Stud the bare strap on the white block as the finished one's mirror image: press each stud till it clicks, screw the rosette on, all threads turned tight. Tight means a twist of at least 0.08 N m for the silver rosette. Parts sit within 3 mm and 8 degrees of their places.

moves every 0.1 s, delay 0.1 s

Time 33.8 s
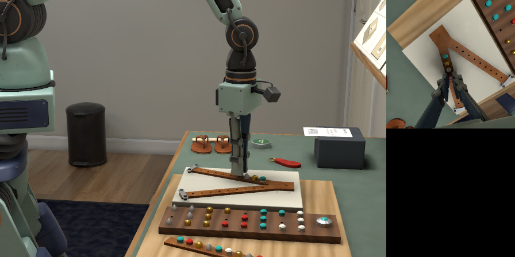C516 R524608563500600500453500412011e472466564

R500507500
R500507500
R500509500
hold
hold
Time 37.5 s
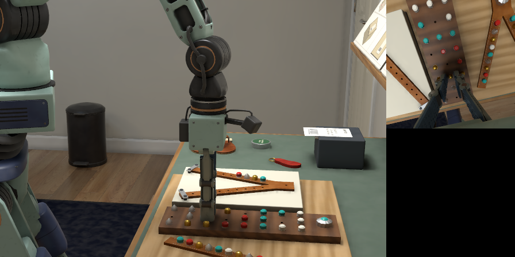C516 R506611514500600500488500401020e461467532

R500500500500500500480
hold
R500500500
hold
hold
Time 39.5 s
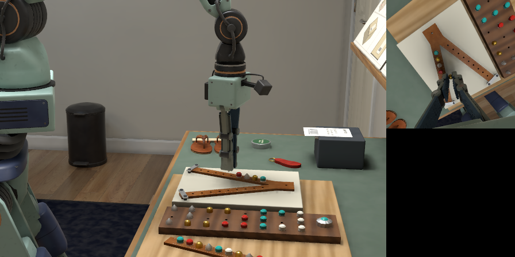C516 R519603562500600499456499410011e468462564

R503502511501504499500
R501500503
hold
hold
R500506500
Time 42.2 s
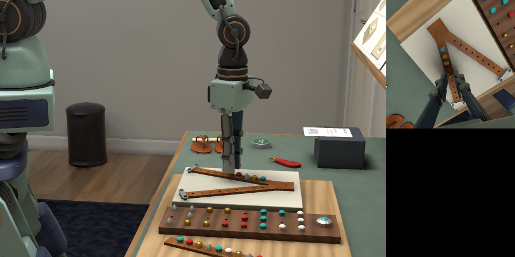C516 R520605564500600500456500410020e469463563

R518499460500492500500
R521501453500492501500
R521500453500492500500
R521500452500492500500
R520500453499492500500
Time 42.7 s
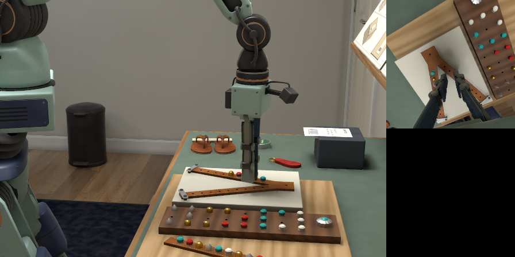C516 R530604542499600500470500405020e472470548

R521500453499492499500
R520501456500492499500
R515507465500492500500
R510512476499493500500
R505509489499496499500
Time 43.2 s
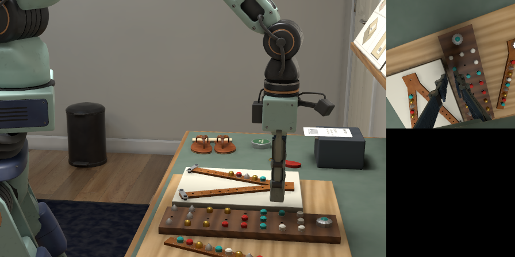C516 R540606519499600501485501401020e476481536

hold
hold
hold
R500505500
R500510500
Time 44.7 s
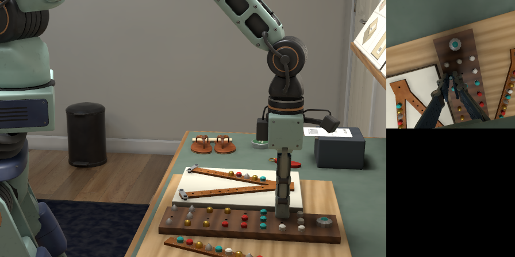C516 R541612518500600500488500401011e477483536

hold
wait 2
R500493500
R499487501
R497483505500503500500
R495484511500506500500
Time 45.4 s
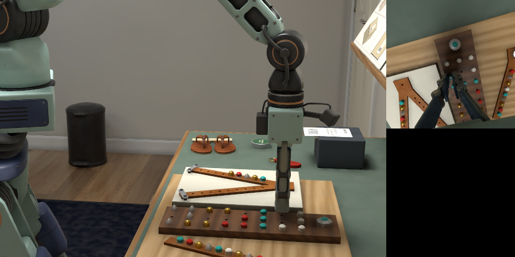C516 R540607518500600500486500401011e475480537

R490488523500507500500
R483492534500507501500
R480496539500507501500
R480498540500507500500
R480500540501507500500e492485519
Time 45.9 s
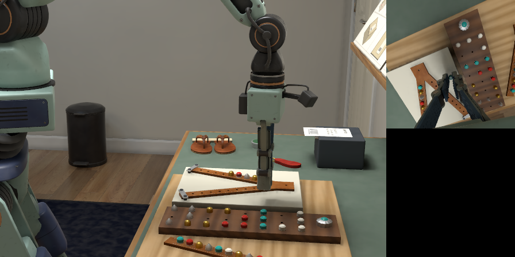C516 R532603536500600499473500404011e472469548

R480500539501506501500e493487518
R480500539500506501500e494488521
R480500539500507500500
R479500540501507500500
R481500539501507501500
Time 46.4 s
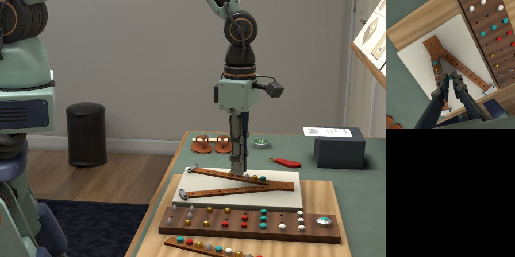C516 R521603557500600500461500408011e468462559

R485502532501507501500
R489503522500506501500
R494502510500504500500
hold
R500500500501500500500
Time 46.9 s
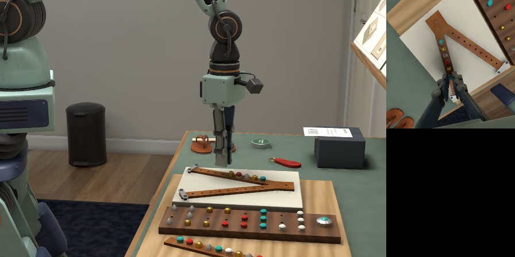C516 R515604567500600499453499412011e467460566

hold
hold
R500505501
R500510500
R501510500
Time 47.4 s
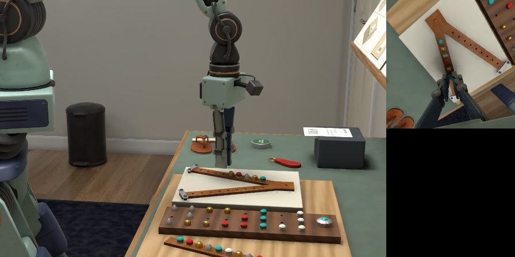C516 R516606567500600500453500412011e468462566

R500508500
R500507500
R500507500
R500507500
R500509500
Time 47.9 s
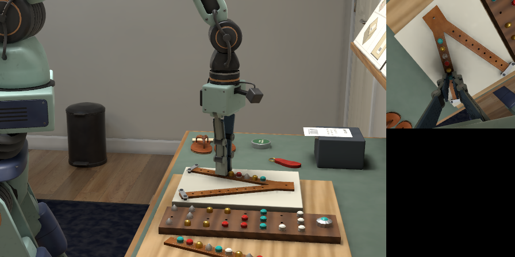C516 R516609567500600500453500412011e470463566

R500509500
hold
hold
R500503500
R500500500500500500510
R500499500500500500509
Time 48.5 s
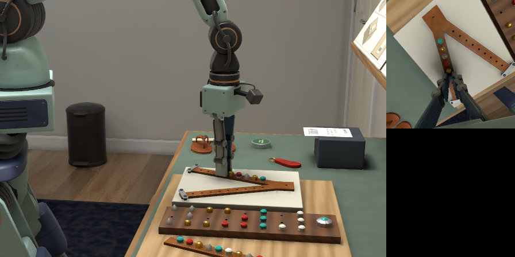C516 R516609567500600500453500412011e470464566

hold
hold
hold
hold
R500494500
R499489500
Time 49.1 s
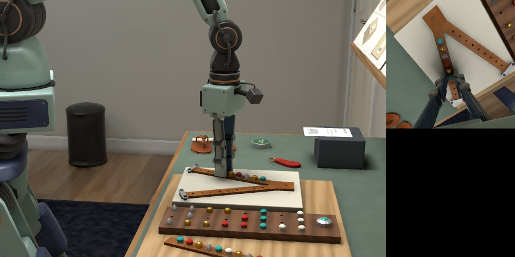C516 R516609567500600500453500412020e469463566

R497489496500497500500
R494493490500493500500
R487497477500492500500
R479499464500492500500
R475500457500492500500
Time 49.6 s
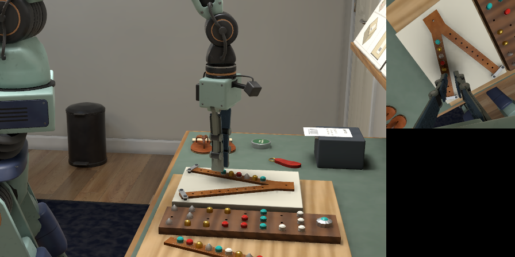C516 R511604560500600500461500408020e464459559

R475500456500492500500
R475500457499492501500
R474500457499492501500
R475500457500492500500
R476500459500492500500
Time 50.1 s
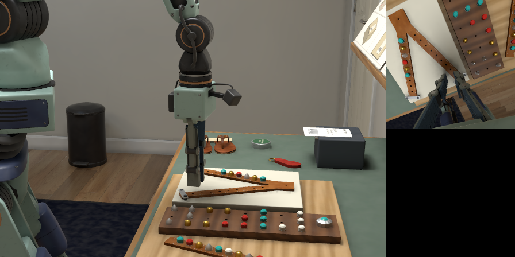C516 R498604536500600500476500403020e456457544

R481503468499492500500
R487507479499493501500
R494506490499495501500
R498502496
R500500500500500500500
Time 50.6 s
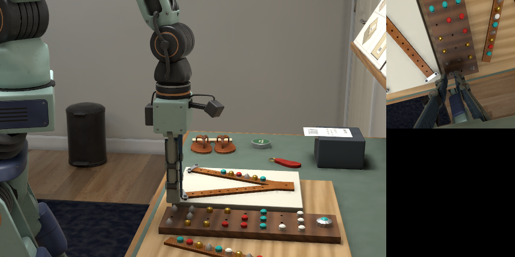C516 R490606524500600500488500401020e453458538

hold
R500500500
R500501500
R500507500
R500514500
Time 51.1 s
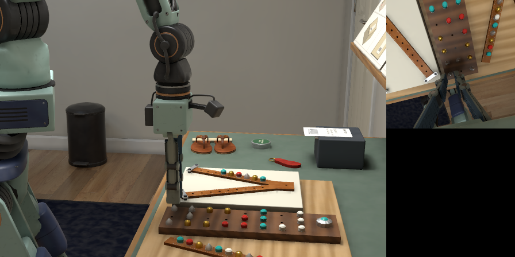C516 R490607524500600500488500401020e453459537

R500513500
R500507500
R500502500
R500501500
hold
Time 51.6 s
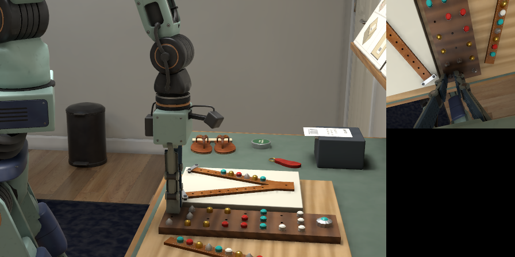C516 R490611524500600500488500401020e456461536

R500500500500500500480
hold
hold
hold
hold
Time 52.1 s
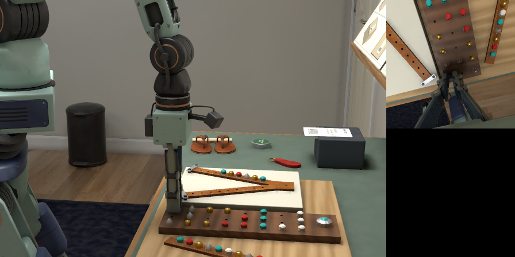C516 R490611524500600500488500401011e456461536

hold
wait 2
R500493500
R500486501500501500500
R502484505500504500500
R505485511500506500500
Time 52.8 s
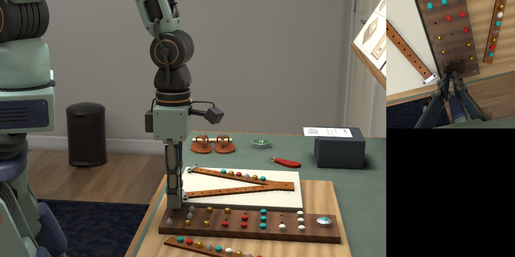C516 R490607524500600500486500401011e453458538

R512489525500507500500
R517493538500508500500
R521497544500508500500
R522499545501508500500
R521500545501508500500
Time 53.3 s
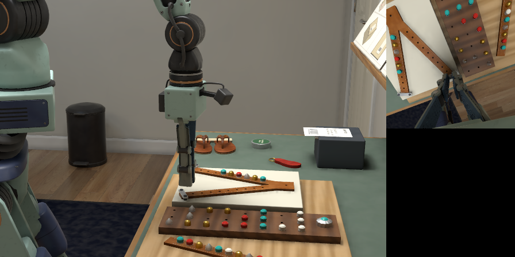C516 R499603542500600499472499404011e458456552

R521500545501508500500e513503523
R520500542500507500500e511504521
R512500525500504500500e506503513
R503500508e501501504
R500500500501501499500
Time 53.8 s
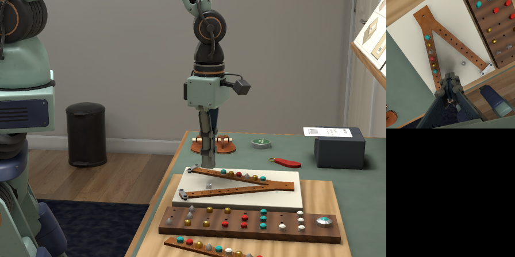C516 R507603561499600499462499408000e462458562

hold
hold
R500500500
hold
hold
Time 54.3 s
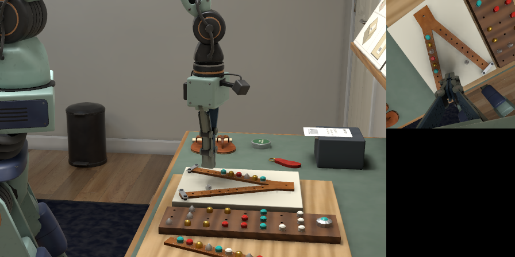C516 R507603560500600500461500408000e462457561

R500500497499503501522
R499501494498506501500
R499501490498509501500
R499501488497512502500
R499502486497513502500
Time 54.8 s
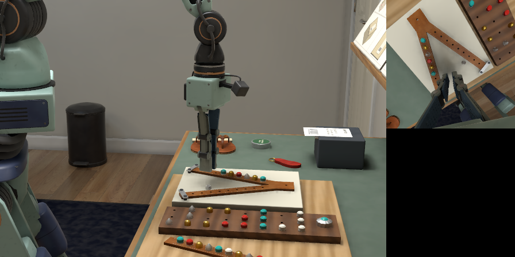C516 R507603557498600497451497413022e463458563

R499502487497514502500
R499501486497514502500
R499501486496513502500
R499502489497510502500
R500501493498507501500
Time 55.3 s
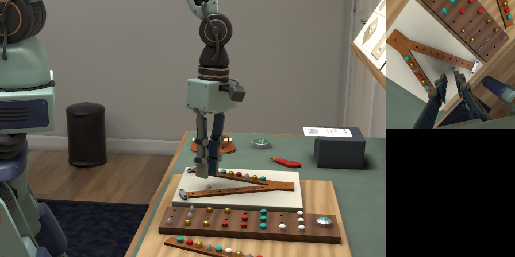C516 R506604550493599492432489428022e466460565

R500500496499504501500
hold
hold
R499503499500500500496
R499507499
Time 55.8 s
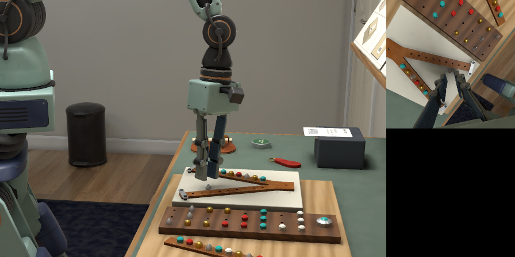C516 R506605549491599492428488432022e467461565

R499509499
R499509499
R499507499
R500505499
R500503500
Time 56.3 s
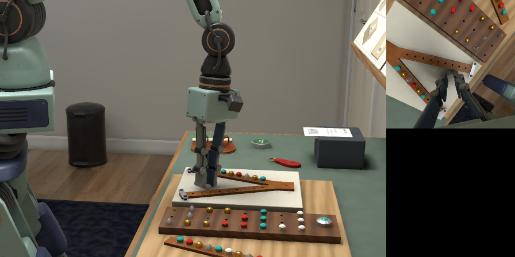C516 R506609548491599492428488432018e469463565

hold
hold
R500500500500500500482
hold
hold
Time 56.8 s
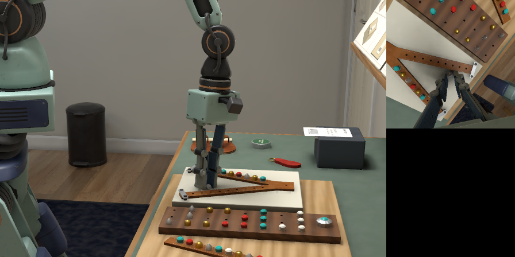C516 R506609548491599492428488432012e470463565

hold
hold
hold
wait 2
R500495500
R499489500500502499500
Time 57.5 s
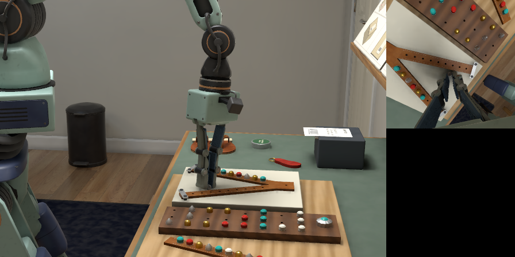C516 R506609548491599492428488432011e469463565

R499485499500509499500
R499484498501515499500
R500487497503518499500
R498491495505517500500
R498496493508516501500
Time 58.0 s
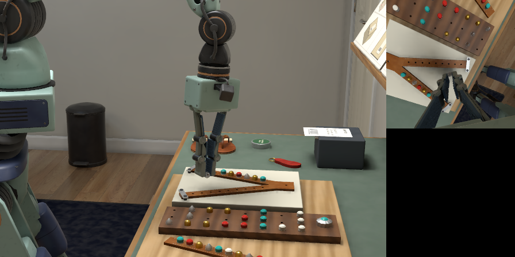C516 R505602547491600498413491452011e464459563

R497499493510515502500
R496501492512514502500
R496501491512514502500
R495501490512514501500
R495500490511514500500
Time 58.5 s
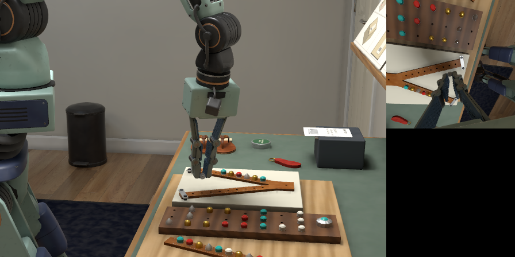C516 R503601542490597521403495476011e463461548

R494500490511515499500
R494501490512515499500
R494501489512514499500
R494501489512515498500
R492501489511515498500
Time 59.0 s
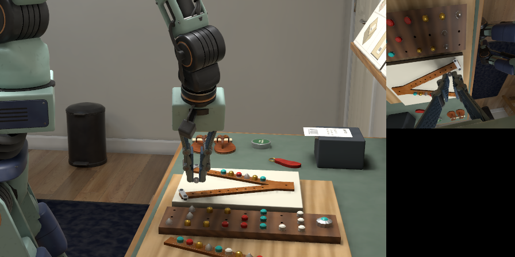C516 R501602537499591541400499500011e460464536

R492501489511514498500
R493502489512514498500
R493502489512514498500
R492501489511514497500e481510471
R492501490511515496500
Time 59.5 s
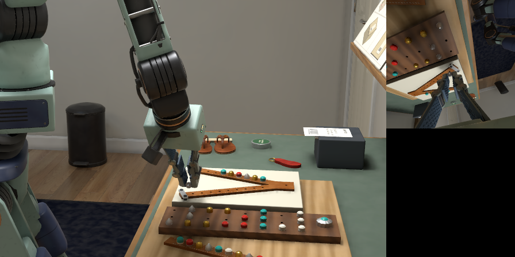C516 R497602531518579558405500530011e451470518

R491502490511515495500
R492502491511514495500
R492502491511514495500
R493502492510515494500
R493502493509515493500
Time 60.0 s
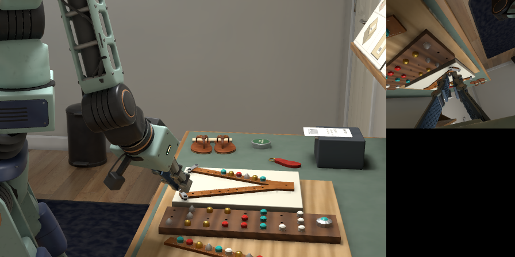C516 R493603526540565565415500552011e442475506

R493501494509514493500
R494501494509514493500
R494502495509514492500
R495503497508514491500
R495504498508514491500
